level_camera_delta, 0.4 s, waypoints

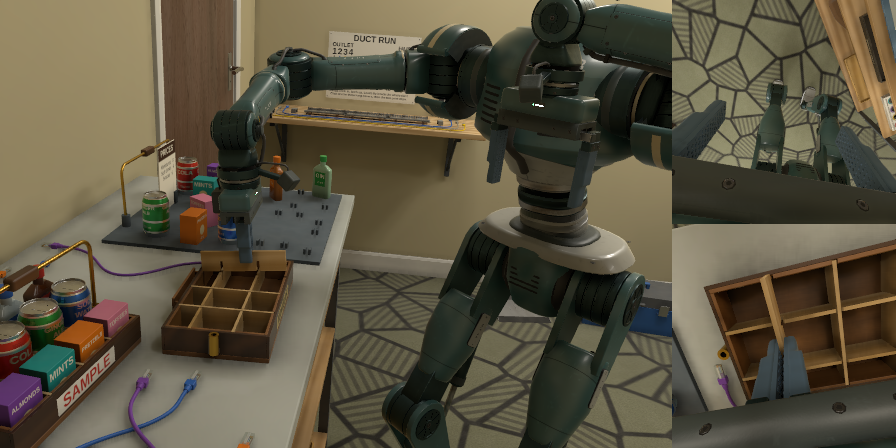R -124 405 913, 9 100 0, -5 0 -100, 3. L 274 211 756, 0 100 0, -67 0 75, 110. Base. Camera 1304, 2 35 94, 100 -6 0

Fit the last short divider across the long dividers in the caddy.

R498504500499501501497 B500500500
